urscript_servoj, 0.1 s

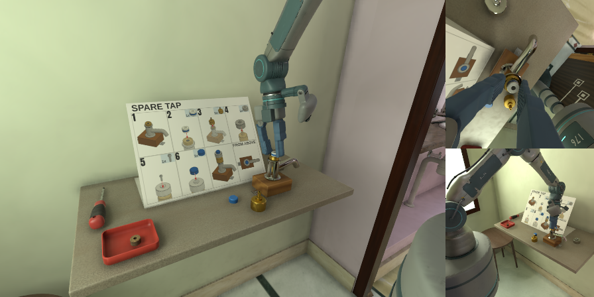R joints 12 49 90 -7 54 -113, 573 -137 129, -23 -5 -97, -93 -28 23, 28. Torso joints 262. Base. Camera 98 324 381, 82 -46 -36, -48 -88 2
servoj([0.2032, 0.8478, 1.5704, -0.1229, 0.9365, -1.9766])
rq_move(175)
set_torso([0.262])
set_base([0.000, 0.000, 0.0000])

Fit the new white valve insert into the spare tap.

servoj([0.2058, 0.8333, 1.5791, -0.1169, 0.9353, -1.9838])
rq_move(107)
set_base([0.000, 0.000, 0.0002])
